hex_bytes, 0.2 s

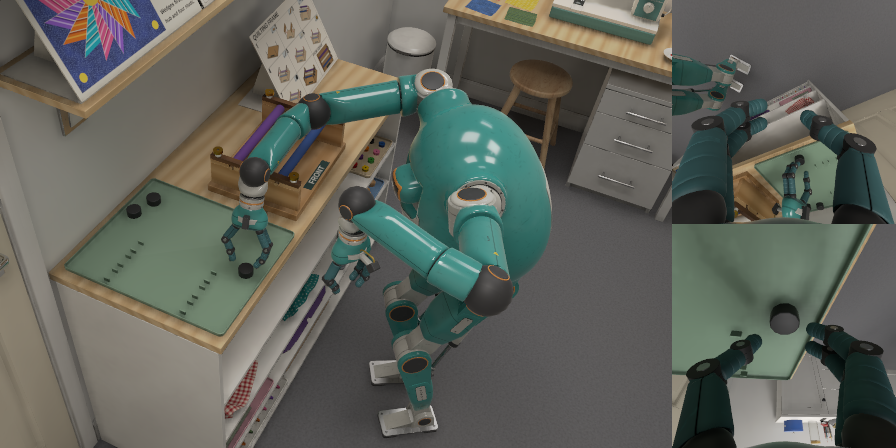R -117 1345 1230, -7 94 -33, 98 0 -20, 49, tips 0 -34 146, 12 32 147, -12 32 146. L 121 1185 1027, 1 100 0, -81 0 -58, 36, tips 0 27 145, 12 -26 147, -12 -26 146. Base. Camera 1403, 6 70 71, 100 -8 0

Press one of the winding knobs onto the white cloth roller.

84F8028B28008008009D6800800800800800800800800800800800800800800800B62800800800800800800800800800800800800
